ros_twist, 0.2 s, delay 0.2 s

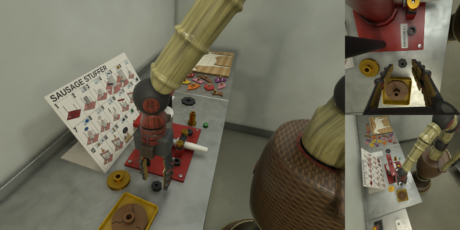R 434 321 58, -1 0 -100, -96 -27 1, 59. Camera 185 618 560, 45 -68 -58, -83 -56 2

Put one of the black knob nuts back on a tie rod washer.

twist: {linear: {x: 0.001, y: 0.002, z: -0.022}, angular: {x: 0.01, y: -0.02, z: 0.00}}
gripper: {position: 0.059}
